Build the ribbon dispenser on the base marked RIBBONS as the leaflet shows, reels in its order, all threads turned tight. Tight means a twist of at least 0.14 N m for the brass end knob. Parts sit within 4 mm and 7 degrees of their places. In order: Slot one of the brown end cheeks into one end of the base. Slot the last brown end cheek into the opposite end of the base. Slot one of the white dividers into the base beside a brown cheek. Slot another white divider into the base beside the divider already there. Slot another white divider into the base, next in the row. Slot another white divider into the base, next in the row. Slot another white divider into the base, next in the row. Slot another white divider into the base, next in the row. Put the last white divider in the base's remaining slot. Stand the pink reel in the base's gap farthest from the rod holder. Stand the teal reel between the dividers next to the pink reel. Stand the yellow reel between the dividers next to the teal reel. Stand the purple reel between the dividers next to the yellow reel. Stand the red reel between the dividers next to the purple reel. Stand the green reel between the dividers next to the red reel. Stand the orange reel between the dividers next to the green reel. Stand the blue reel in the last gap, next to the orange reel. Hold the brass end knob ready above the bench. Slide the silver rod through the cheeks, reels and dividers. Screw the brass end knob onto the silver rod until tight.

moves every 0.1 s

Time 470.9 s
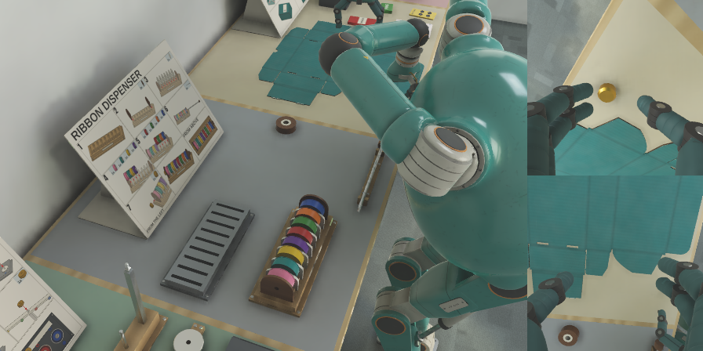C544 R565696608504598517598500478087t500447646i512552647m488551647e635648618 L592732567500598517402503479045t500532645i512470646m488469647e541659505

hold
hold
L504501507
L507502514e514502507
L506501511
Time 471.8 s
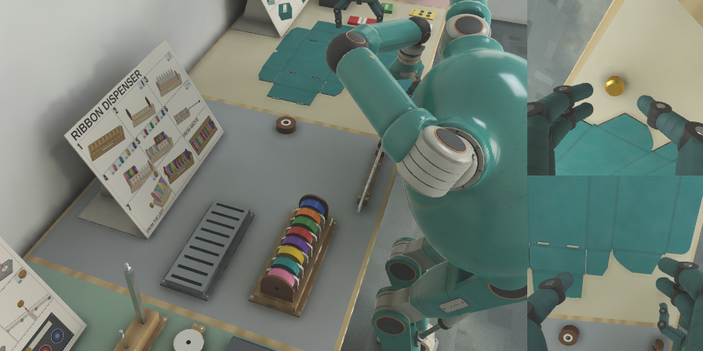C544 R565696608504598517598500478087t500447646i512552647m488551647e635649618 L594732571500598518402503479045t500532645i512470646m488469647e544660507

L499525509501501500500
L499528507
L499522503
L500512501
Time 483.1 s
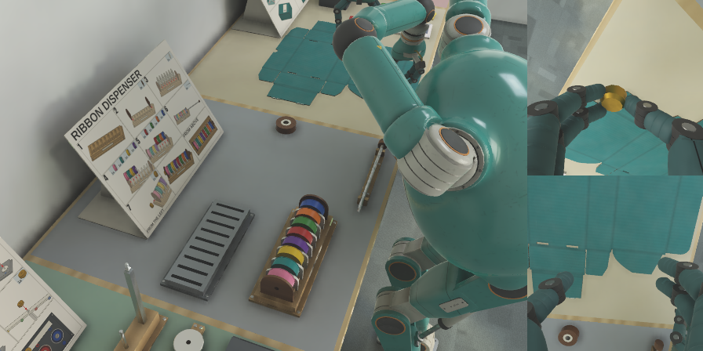C544 R565696608504598517598500478087t500447646i512552647m488551647e635649618 L594717574499598518402503480017t500517644i512482646m488484646e547651506

L499474501
L500487500
hold
hold
hold
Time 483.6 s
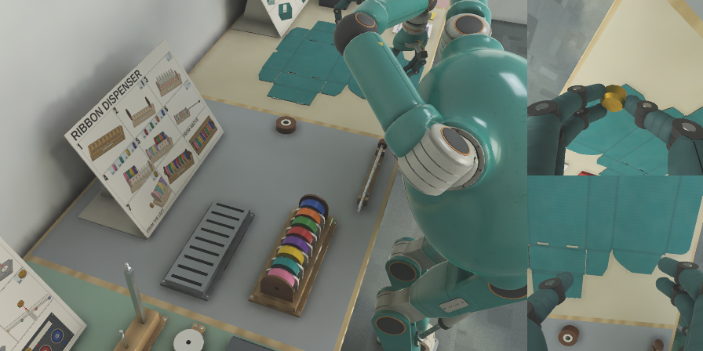C544 R565696608504598517598500478087t500447646i512552647m488551647e635648618 L594712574499598518402503479017t500517644i512483646m488484645e548648506

Lt500482492i500515494m500499502
hold
Lm500500502
Lt500485494i500515495m500503501
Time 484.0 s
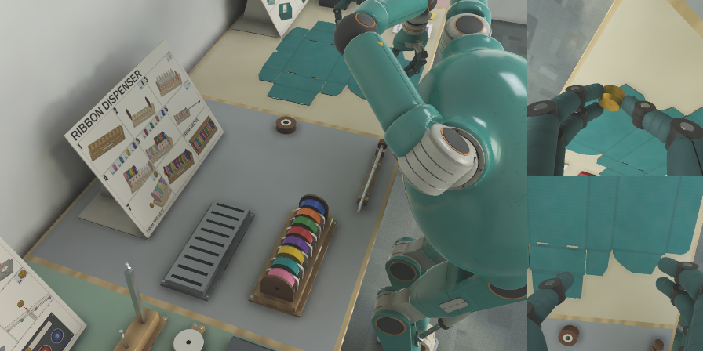C544 R565696608504598517598500478087t500447646i512552647m488551647e635648618 L594712574499598518402503479017t500515644i512480647m488480648e548648506

Lt500486494i500516494m500507499
Li500517494m500510496
hold
hold
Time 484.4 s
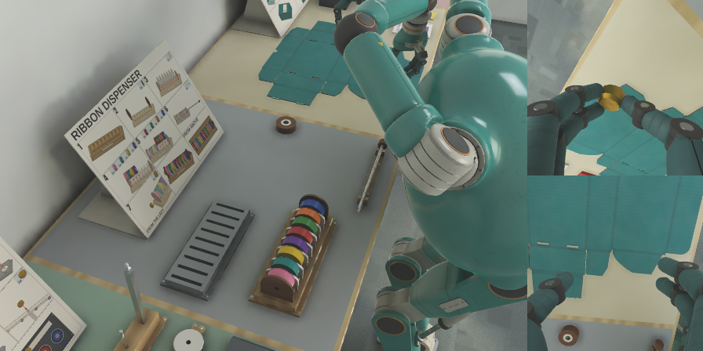C544 R565696608504598517598500478087t500447646i512552647m488551647e635648618 L594712574499598518402503479017t500514644i512480647m488481648e548648506

Lm500504497
Lm500505497
Lm500507497
Lm500510496
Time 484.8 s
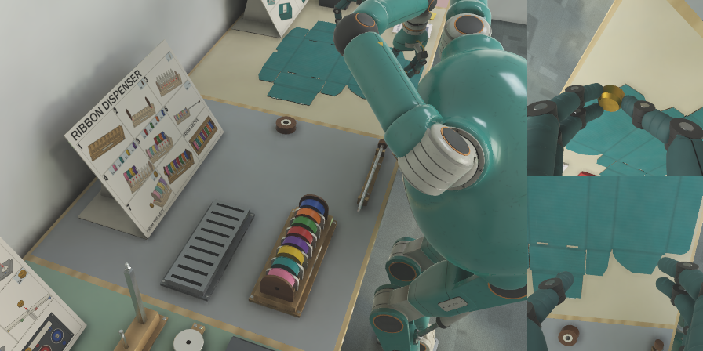C544 R565696608504598517598500478087t500447646i512552647m488551647e635648618 L594712574499598518402503480017t500514644i512480647m488481647e548648506

Lm500513496
B499502500
B497507500
B494511500
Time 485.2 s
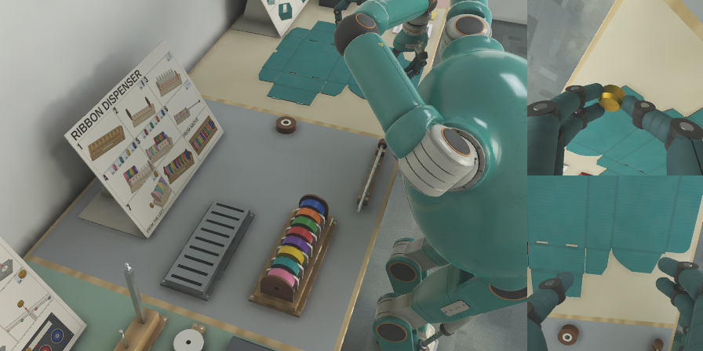C544 R565697606504598517598500478087t500447646i512552647m488551647e635648616 L594713572499598517402503479016t500515644i512480647m488482647e548648504

B491516500
B489520500
B487523500
B486527500
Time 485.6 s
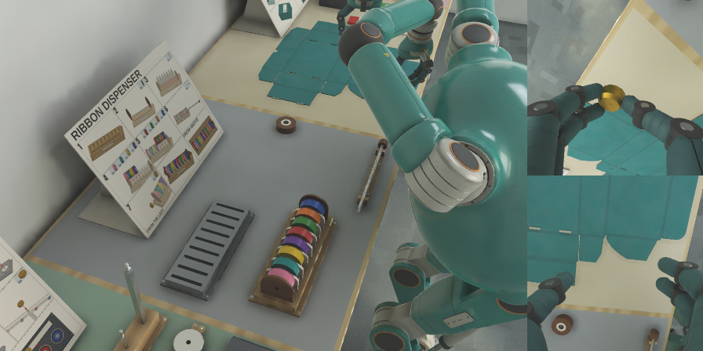C544 R567696596504598517598500478087t500447646i512552647m488551647e636648607 L596712562499598517402503479016t500515644i512480647m488482647e549648495

B484530500
B483532499
B481534499
B480536500
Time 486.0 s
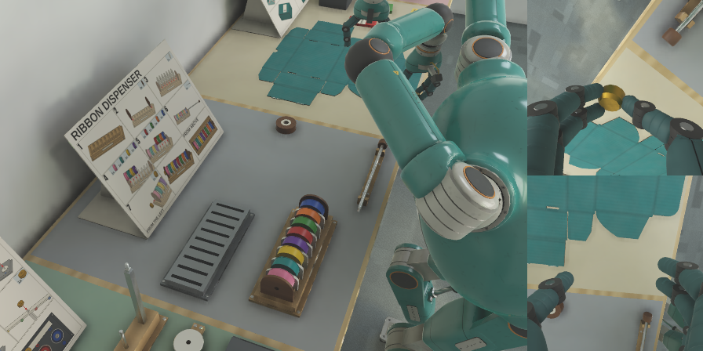C544 R568696582504598517598500478087t500447646i512552647m488551647e638648591 L598712548499598518402503480016t500515644i512480647m488482647e551648480

B480538500
B480538500
B480538500
B480537500
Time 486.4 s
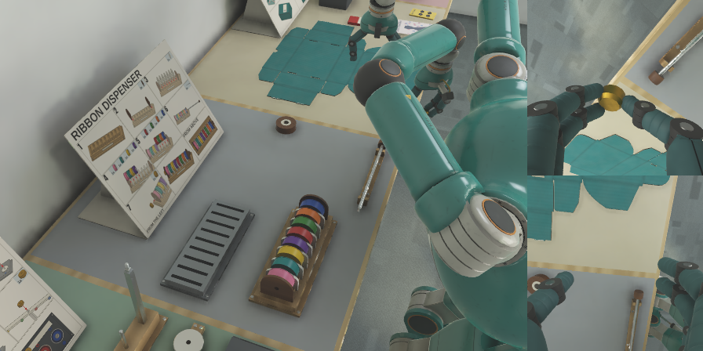C544 R570696563504598517598500478087t500447646i512552647m488551647e640648573 L600712529499598518402503480016t500515644i512480647m488482647e553648461

B480536500
B481534500
B483532500
L500500501 B485529499
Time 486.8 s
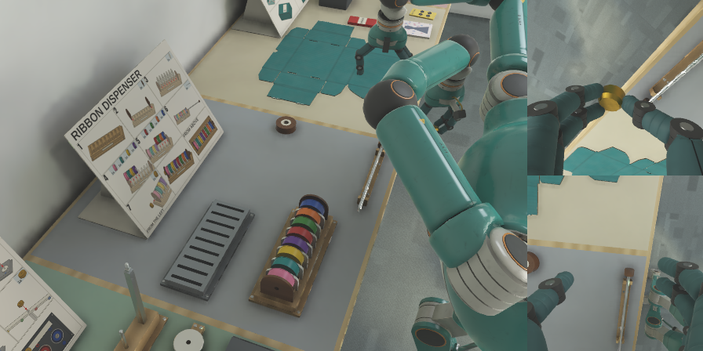C544 R573696544504598517598500478087t500447646i512552647m488551647e642648556 L602712510499598518402503480016t500515644i512480647m488482647e555648444

B486526499
B488522500
B490519500
B492515500
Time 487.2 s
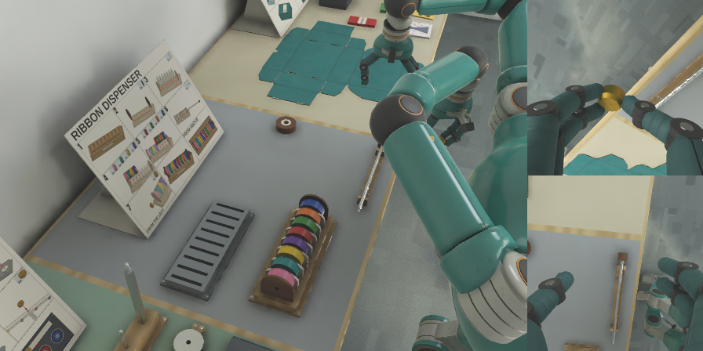C544 R574696534504598517598500478087t500447646i512552647m488551647e644648545 L603712500499598518402503480016t500515644i512480647m488482647e556648433

B494510500
B497505500
hold
hold
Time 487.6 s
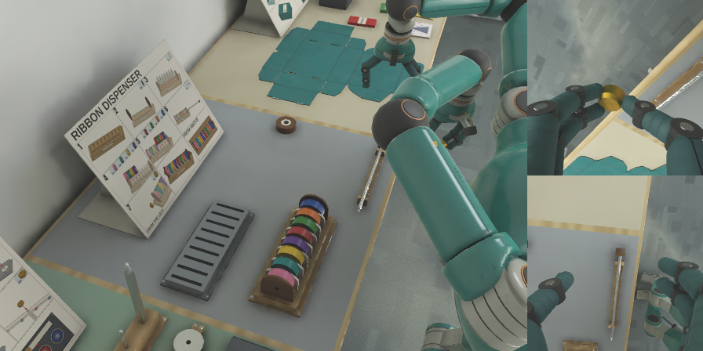C544 R575696532504598517598500478087t500447646i512552647m488551647e644648541 L604712498499598518402503480016t500515644i512480647m488482647e557648430

hold
hold
hold
R500508496497502501500t500506500i500492500m500493500 L491500491497492500500
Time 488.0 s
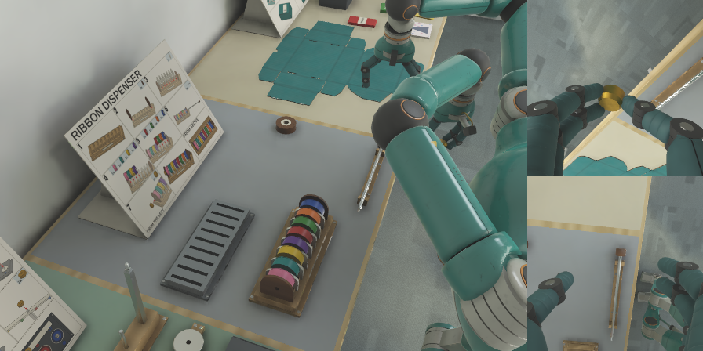C544 R574696532504599517597500478087t500447646i512551647m488551647e644648542 L603712497499599517402503479016t500515644i512480647m488482647e557648430

R500516492495504501500t500510500i500488500m500488500 L480501482493483500500
R501519490494505501500t500510500i500488500m500488500 L470501473489475500500
R501520491493505502500t500507500i500488500m500488500 L465501466487469499500e477494487
R501520491494504503500t500505500i500488500m500488500 L461500463486466497500e472495484
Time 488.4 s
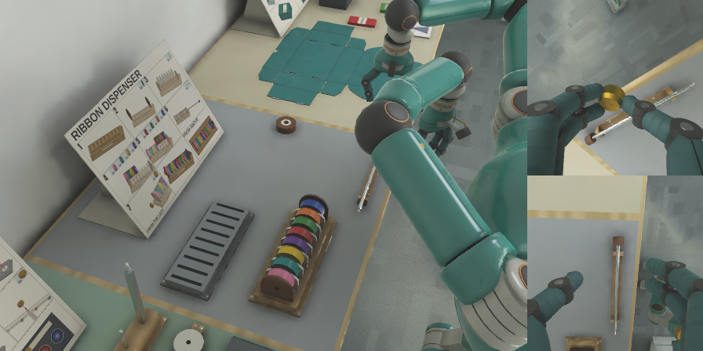C544 R575705527502600507596500471062t500458646i512537647m488537647e646649541 L590713485497600500418497442016t500515644i512480647m488482647e549647426

R501520491494504502500t500505500i500488500m500488500 L459501463486466496500e467498479
R500520493495504502500t500510500i500488500m500488500 L459502463486466494500
R500520494496503502500t500512500i500495500m500495500 L459501462487466492500
R500520494496502501500t500513500i500495500m500495500 L459501461488465491500
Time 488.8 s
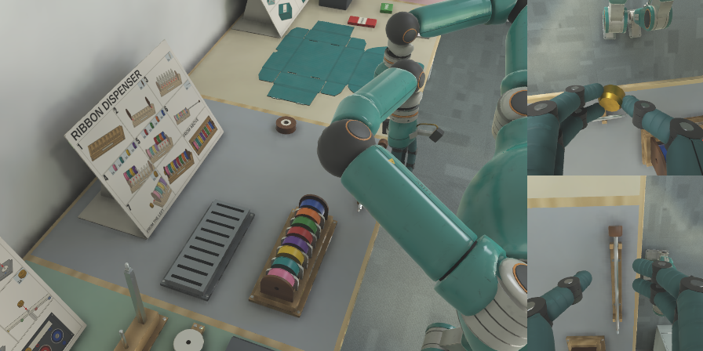C544 R575714524500600500594501466040t500469646i512526647m488526647e648649541 L573713468512598483456489411016t500515644i512480647m488482647e533648415

R500520495496502501500t500504499i500496499m500496499 L459501461489466490500e458506456
R500520496497502501500t500512496i500487497m500487497 L459502462490466489500e460507451
R500519497498502501500t500505498i500497499m500497499 L459502462491466488500e462510443
R500520498t500513496i500493498m500493498 L459502461493466487500e466512438
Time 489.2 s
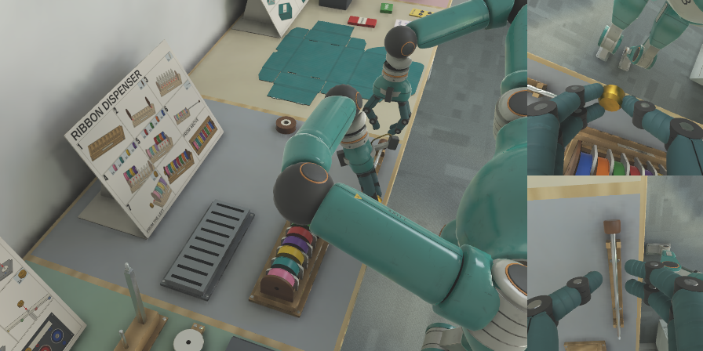C544 R575723522498600496593500463022t500479644i512518645m488518645e648650541 L556714451538591483503480402016t500515644i512480647m488482647e515651393

R500519498499501501500t500498502i500505502m500505502 L459502460495467486500e471513431
R500517499t500496502 L459501460497466486500e478513427
R500515499 L459502460498466486500e486513423
R500509500 L460502459500467486500e495512421
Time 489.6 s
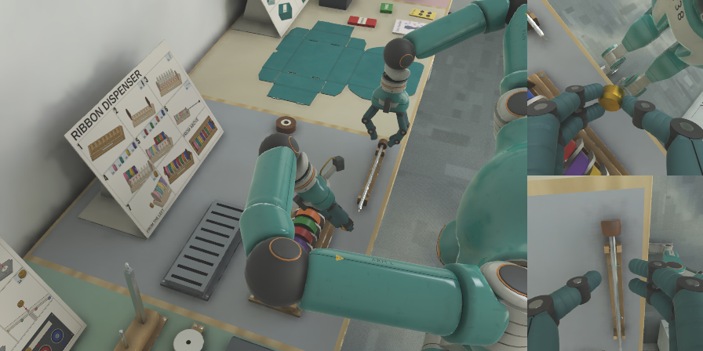C544 R575730522498600495593500463028t500477645i512522647m488522647e647651542 L538714434560580505546471416016t500515644i512480647m488482647e505657361

Ri500501500m500501500 L461502459502467486500e503513422
L461503459504466486500e511513424
L461504458505466486500e519510427
R500499500 L461500459506466487500
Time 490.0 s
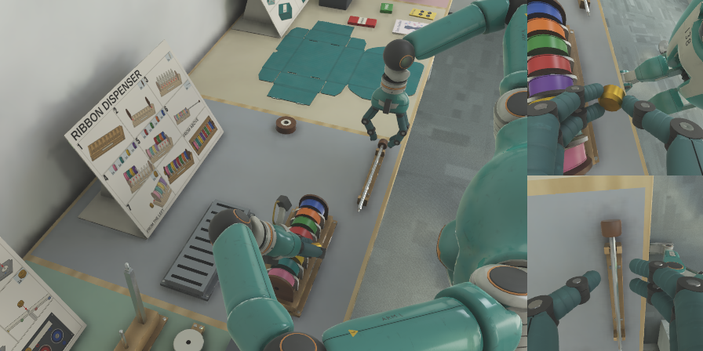C544 R575730522497600495593501463029t500476645i512523647m488523647e647651542 L521715417563565543575463445016t500515644i512480647m488482647e510662328

L462502459508467488500
L463507460509467490500
L466512462510469492500
L475519472508477494500
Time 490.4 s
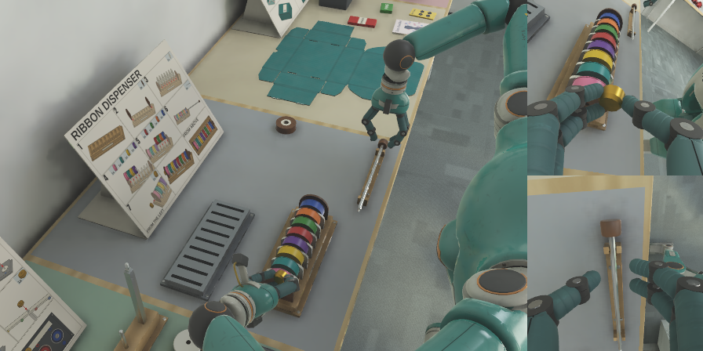C544 R575730522497600495593501463029t500476645i512523647m488523647e647651542 L506718401543548576587456479016t500515644i512480647m488482647e524664304

Re501500500 L484525482505484496500e514518482
L489528488503489497500e511527487
L493529492502494499500e505526493
L497525497501497500500e502521497
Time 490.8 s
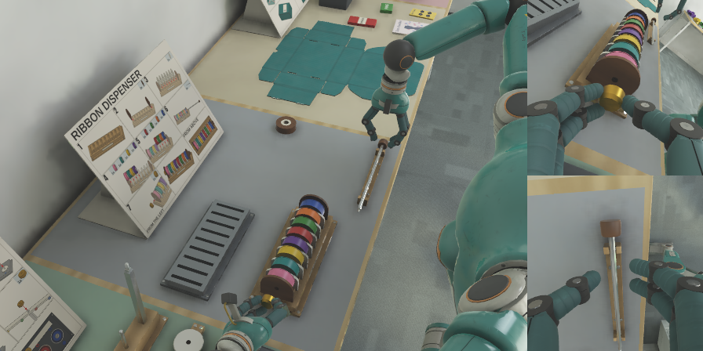C544 R575730522497600495593501463029t500476645i512523647m488523647e647651542 L501730397534543584588454488016t500515644i512480647m488482647e528673299

L499514499
L501506500
hold
hold
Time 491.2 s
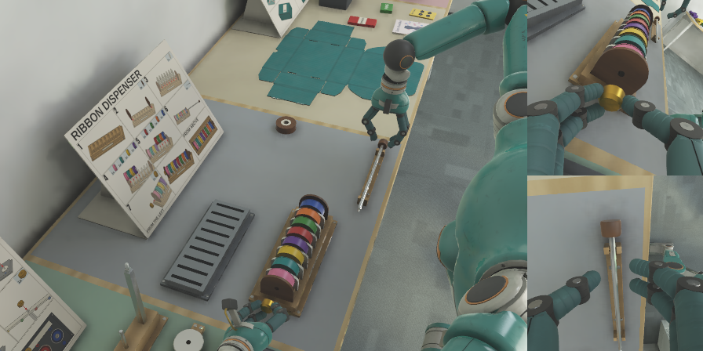C544 R575730522498600495593501463029t500476645i512523647m488523647e647651542 L501733397533544584588454489016t500515644i512480647m488482647e528676298

R496506492
R493512485500500499500
R491518481501499499500
R491521481
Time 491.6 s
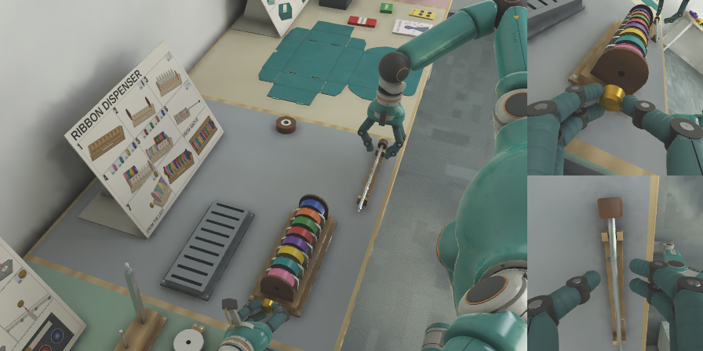C544 R572736515499600496593500463029t500476645i512523647m488523647e641653543 L501733397533544584588454489016t500515644i512480647m488482647e528676298

R494522488
R498521496
R500516499
R500510500
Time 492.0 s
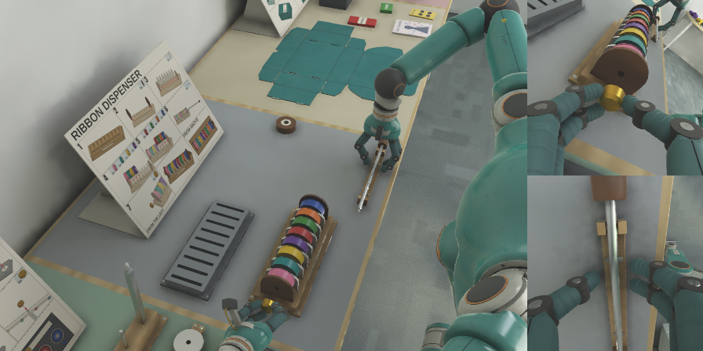C544 R571744513499600496593500464029t500476645i512523647m488523647e635657545 L501733397533544584588454489016t500515644i512480647m488482647e528676298

R500505500
hold
R500500500
hold
Ri500501500
hold
R500501500
R500502500
R500503500
hold
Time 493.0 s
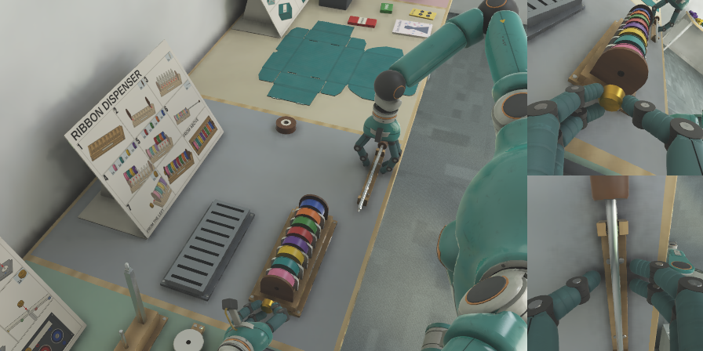C544 R571745513498600496593500463029t500476645i512523646m488523647e635657545 L501733397533544584588454489016t500515644i512480647m488482647e528676298

hold
R500497500t500504501i500496501m500495500
R501492500
R500492500t500505500i500495500m500495500
Rt500506500i500494500m500494500
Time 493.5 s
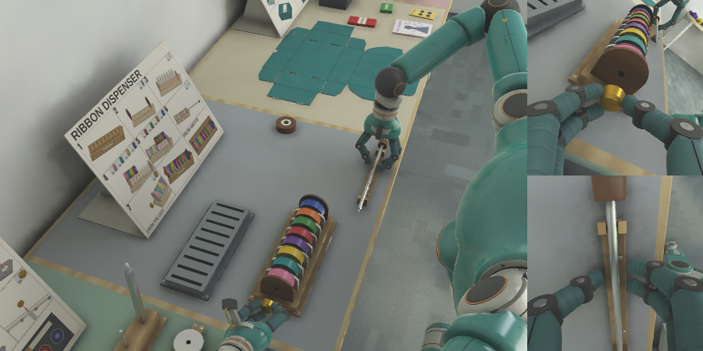C544 R571742513498600496593500463022t500480646i512519647m488518647e636656545 L501733397533544584588454489016t500515644i512480647m488482647e528676298

Rt500506500i500494500m500495500
Rt500506500i500495500m500494500
Rt500506500i500494500m500494500
Rt500506500i500494500m500494500
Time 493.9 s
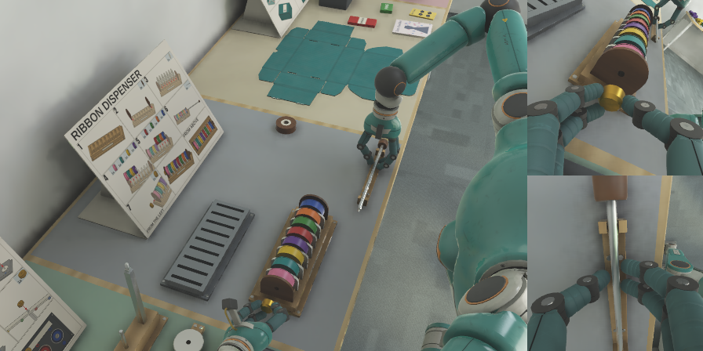C544 R571742513498600496593500463009t500487646i512513647m488512647e636656545 L501733397533544584588454489016t500515644i512480647m488482647e528676298

Rt500506500i500494500m500494500
Rt500501499i500497499m500499499
Rt500506497i500496498m500495498
Rt500510495i500493497m500491496
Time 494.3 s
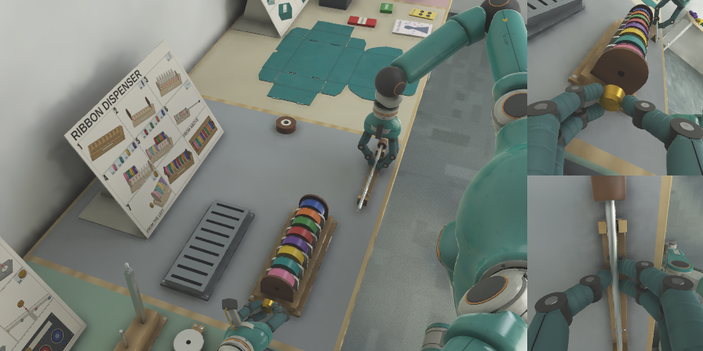C544 R571742513498600496593500464004t500489646i512510647m488510647e636656545 L501733397533544584588454489016t500515644i512480647m488482647e528676298

Rt500514493i500490495m500489495
hold
Rm500489495
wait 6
R500499501
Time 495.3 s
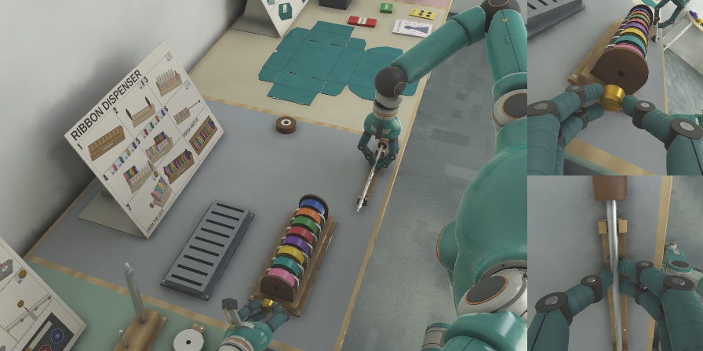C544 R571742513498600496593500464002t500490645i512510646m488510647e636657545 L501733397533544584588454489016t500515644i512480647m488482647e528676298

hold
hold
hold
R500491500
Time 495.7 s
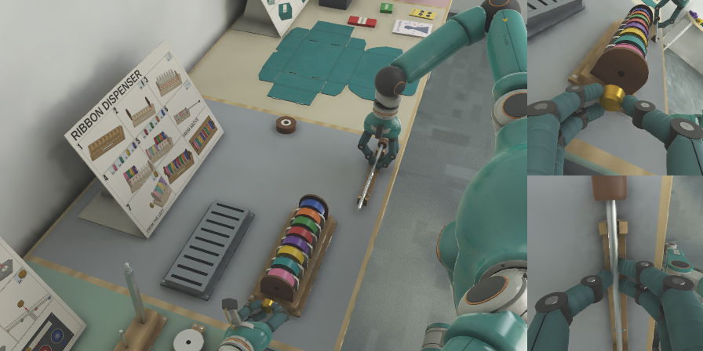C544 R571742514498600496593500463002t500490645i512510646m488510647e636656545 L501733397533544584588454489016t500515644i512480647m488482647e528676298

R499482500
R496478500
R490479501
R478487503499500500500e483497501
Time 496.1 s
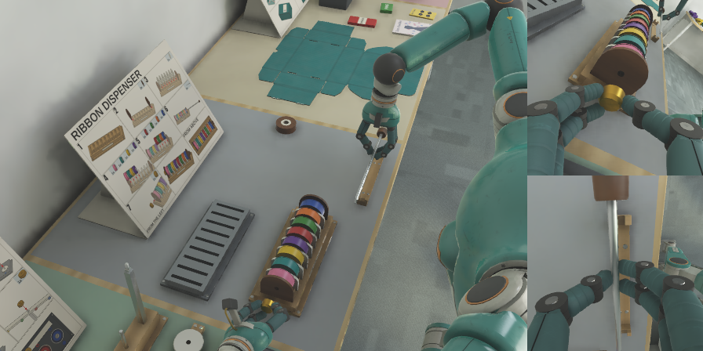C544 R568733514498600496593500463002t500490645i512510646m488510647e637655544 L501733397533544584588454489016t500515644i512480647m488482647e528676298

R468496505e473502503
R463500506
R464501506500501500500
R468499505
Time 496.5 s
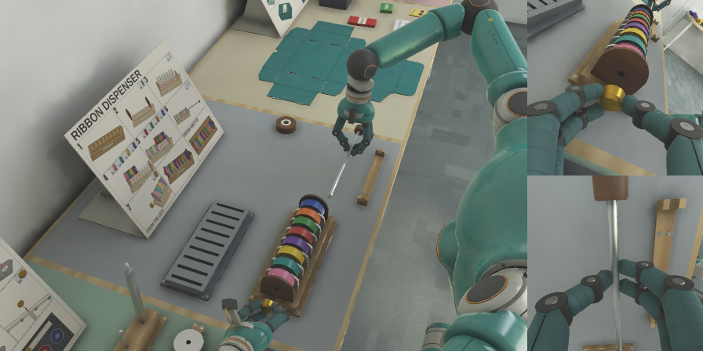C544 R552733516498600495593500463002t500490645i512510646m488510647e624657545 L501733397533544584588454489016t500515644i512480647m488482647e528676298

R474499504
R485500502
hold
hold
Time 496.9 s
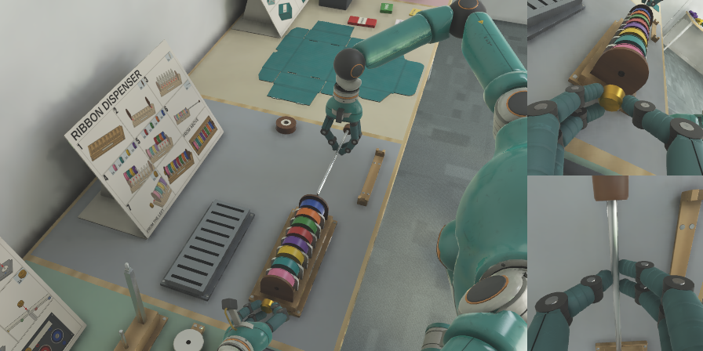C544 R547733517498600496593500463002t500490645i512510646m488510647e617659545 L501733397533544584588454489016t500515644i512480647m488482647e528676298

R500499500
R500500500
R499501497499499501500
R499503494
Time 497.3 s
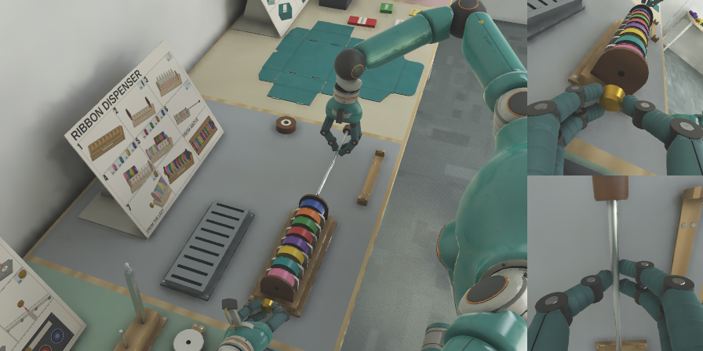C544 R547733516497600495593501463002t500490645i512510646m488510647e617659545 L501733397533544584588454489016t500515644i512480647m488482647e528676298

R499502492
R498501492
R497500492
R496499492
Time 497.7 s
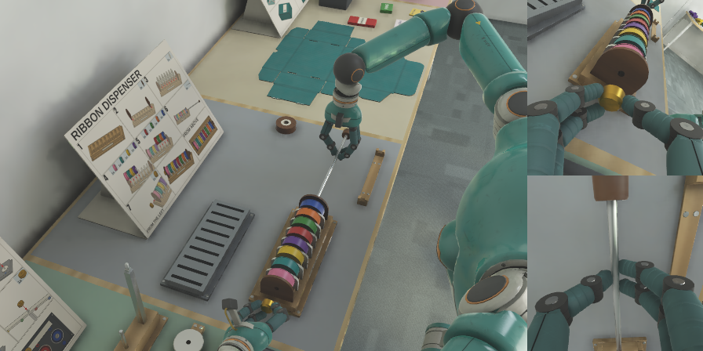C544 R546734513497600495593500464002t500490645i512510646m488510647e615659545 L501733397533544584588454489016t500515644i512480647m488482647e528676298

R497499493
R497500494
R497500494
R497499493
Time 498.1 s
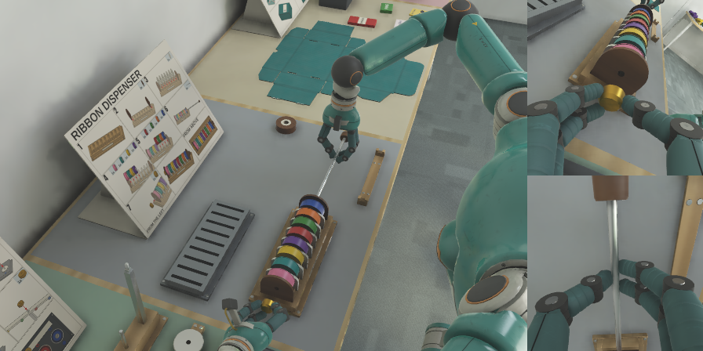C544 R544734510497600495593501464002t500490645i512510646m488510647e613660544 L501733397533544584588454489016t500515644i512480647m488482647e528676298

R498499494
R498500495
R499500497
hold
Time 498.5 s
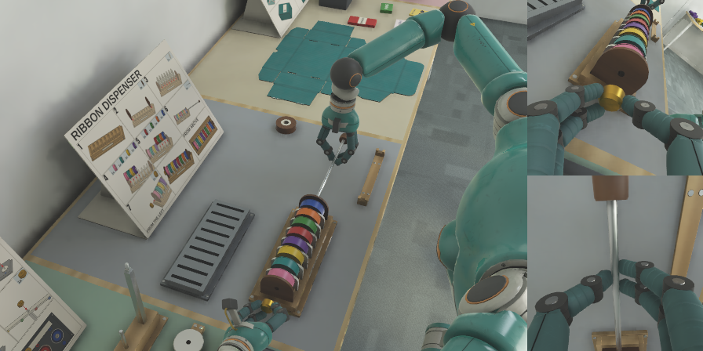C544 R544734508497600495593501464002t500490645i512510646m488510647e611660544 L501733397533544584588454489016t500515644i512480647m488482647e528676298

hold
R498500494
R495500488e490497497
R493500483
R492499481
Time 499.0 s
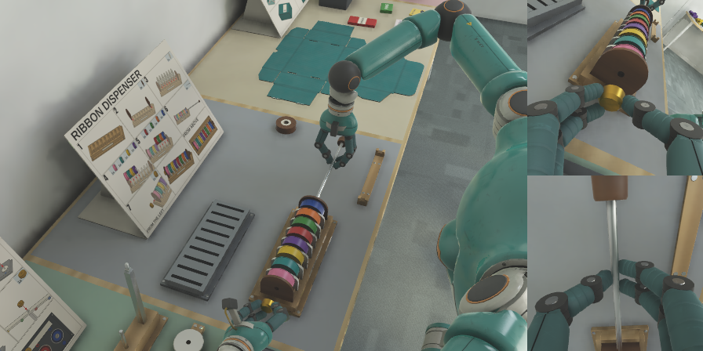C544 R542734504497600495593501463002t500490645i512510646m488510647e608659543 L501732397533544584588454489016t500515644i512480647m488482647e528676299

R491500477
R490499474
R489500473
R489500473
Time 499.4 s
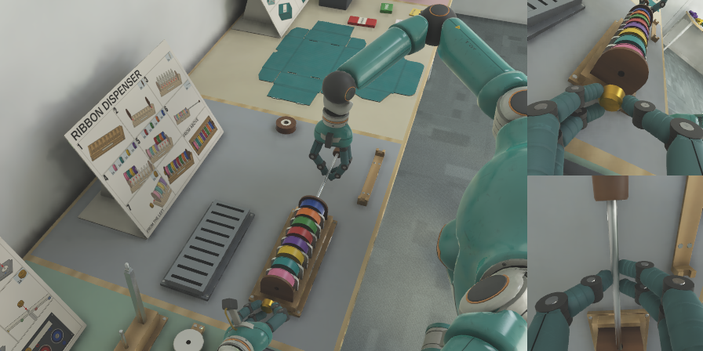C544 R538734493497600495593501464002t500490645i512510646m488510647e599661540 L501733397533544584588454489016t500515644i512480647m488482647e528676299

R489500473
R489499473
R489499474499500500500
R489499474e478498487
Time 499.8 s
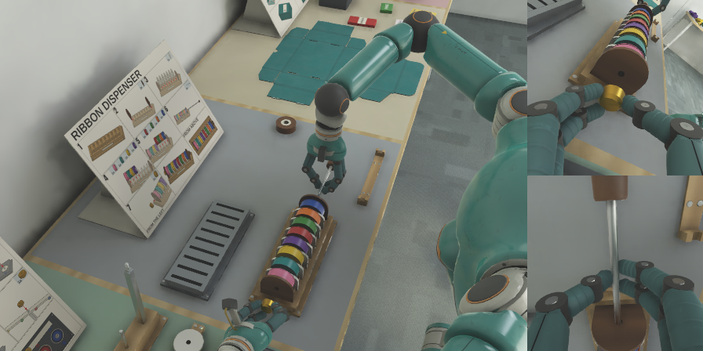C544 R533734481497600495593500464002t500490645i512510646m488510647e589663536 L501733397533544584588454489016t500515644i512480647m488482647e528676299

R490500476e479500487
R492500479e482500488
R496500488e490500493
Re497501498
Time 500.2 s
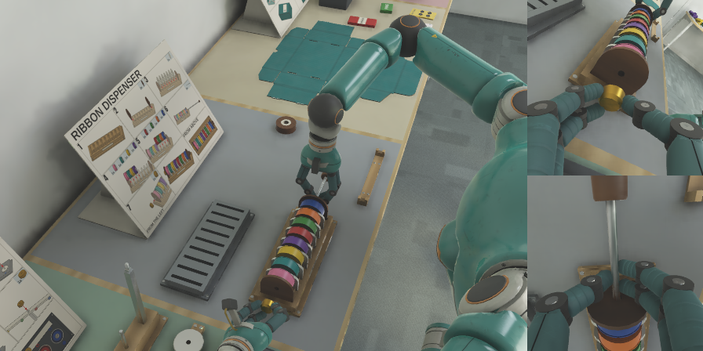C544 R529734473497600495593500464002t500490645i512510646m488510647e581663531 L501733397533544584588454489016t500515644i512480647m488482647e528676298

R500500500
hold
hold
hold
